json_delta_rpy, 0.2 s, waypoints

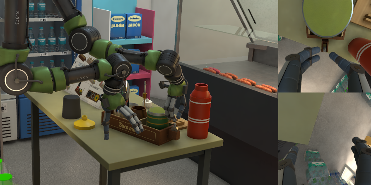R 396 -149 116, 32 -27 -91, 71 -57 41, 126, tips 0 -75 146, 12 74 147, -12 74 147. L 621 12 119, -1 -1 -100, 76 64 -1, 22, tips 0 20 145, 12 -19 146, -12 -19 147. Base. Camera 250 -1534 666, 14 95 -28, 99 -13 5

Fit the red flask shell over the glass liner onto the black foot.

{"right": {"position": {"x": -0.1, "y": 0.0, "z": 0.1}, "index": {"index_x": 0.0, "index_y": -0.1, "index_z": 0.0}, "middle": {"middle_x": 0.0, "middle_y": -0.1, "middle_z": 0.0}}, "left": {"position": {"x": 3.4, "y": -1.4, "z": 17.3}, "rotation": {"roll": -0.1, "pitch": 0.5, "yaw": -1.8}, "grip": 0.50, "thumb": {"thumb_x": 0.0, "thumb_y": 23.0, "thumb_z": 0.0}, "index": {"index_x": 0.0, "index_y": -23.4, "index_z": 0.0}, "middle": {"middle_x": 0.0, "middle_y": -23.4, "middle_z": 0.0}}, "base": {"forward": 0.1, "left": -0.1, "turn_left": 0.0}}
